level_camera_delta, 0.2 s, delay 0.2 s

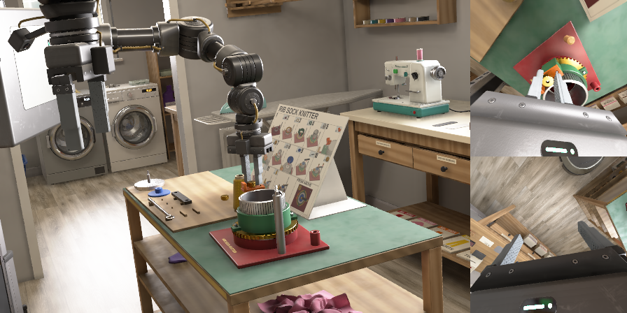R -214 130 821, 0 100 0, 8 0 100, 110. L 5 410 1533, 0 100 0, 85 0 -52, 22. Base. Camera 557, -2 22 98, 99 10 0

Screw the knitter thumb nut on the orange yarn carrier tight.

R500500500 L503502494500601500478 B500500500
